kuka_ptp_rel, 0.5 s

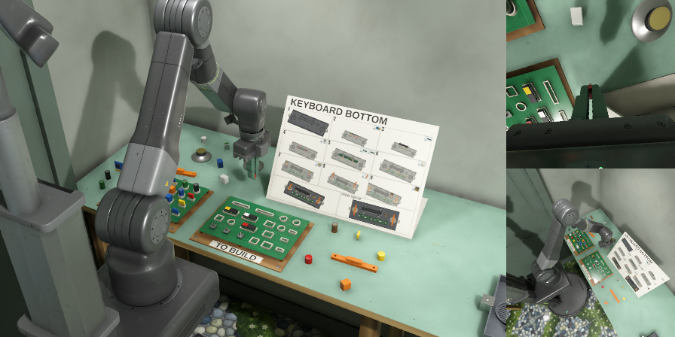R joints -7 49 88 0 43 -71, 567 0 73, 0 0 -100, 98 -20 0, 5. Torso joints 496. Base. Camera -631 -663 1039, 72 40 -57, 47 -88 -2

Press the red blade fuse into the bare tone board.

PTP_REL {A1 11.38, A2 -7.02, A3 11.83, A4 -0.30, A5 -4.88, A6 -17.45}
GRIP(0.0)
